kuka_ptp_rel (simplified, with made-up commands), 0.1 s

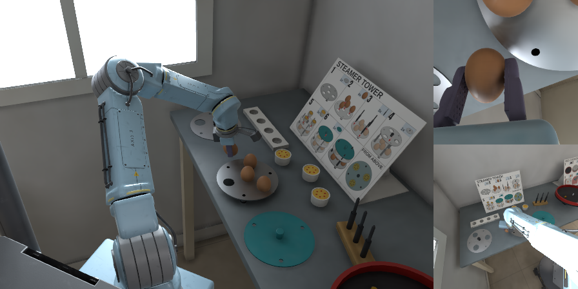R joints -45 53 -64 106 -105 -58 44, 587 24 61, 16 -9 -98, -94 -31 -12, 40. Torso joints 514. Base. Camera -368 -338 862, 73 31 -60, 41 -91 2

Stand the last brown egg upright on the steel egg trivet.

PTP_REL {A1 0.63, A2 -2.48, A3 0.48, A4 4.14, A5 1.85, A6 0.57, A7 -1.51}
GRIP(37.0)
